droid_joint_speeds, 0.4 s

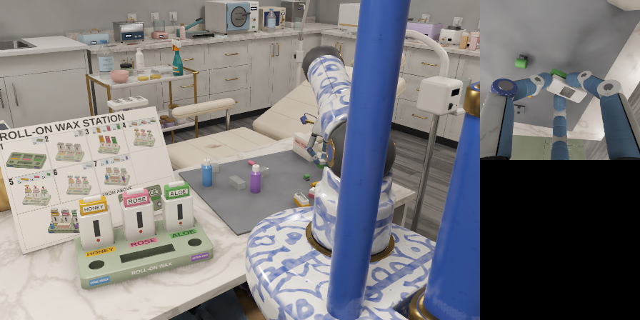R joints 31 71 -29 51 30 65 57, 518 -426 65, -1 0 -100, -38 -92 0, 24, tips 0 -20 146, 16 9 146, -18 10 146. Torso joints 584. Base. Camera -368 572 622, 74 -55 -39, -59 -81 1

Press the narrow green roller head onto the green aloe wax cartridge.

[-0.12, -0.17, 0.00, 0.32, -0.01, -0.13, -0.04, 0.94, 0.000, 0.000, 0.000, 0.000, 0.000, 0.000, 0.000, 0.000, 0.000, 0.000, 0.000, 0.000, 0.000]
